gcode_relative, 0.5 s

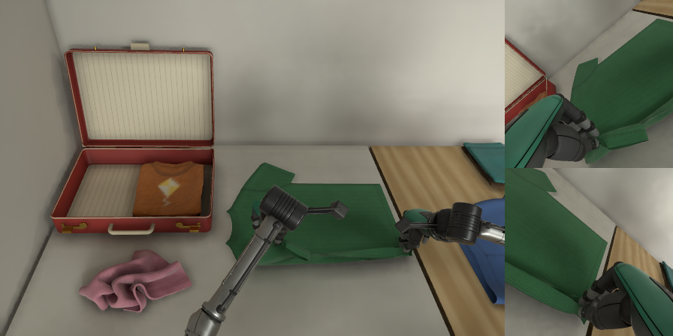R 597 -100 47, 0 0 -100, 99 -11 0, 0, tips 15 38 126, 21 52 126, 4 51 125, -13 47 122, -28 49 109. L 606 214 113, -1 -1 -100, -99 10 1, 0, tips 15 -40 125, 21 -53 126, 5 -51 125, -12 -47 122, -28 -49 109. Base. Camera 77 372 769, 75 -14 -65, -15 -99 4

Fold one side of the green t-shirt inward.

T1 G91 G1 X11.6 Y-1.4 Z2.5
T2 G91 G1 X40.1 Y-4.0 Z5.1 A-0.2 B0.0 C-0.1 S0.0
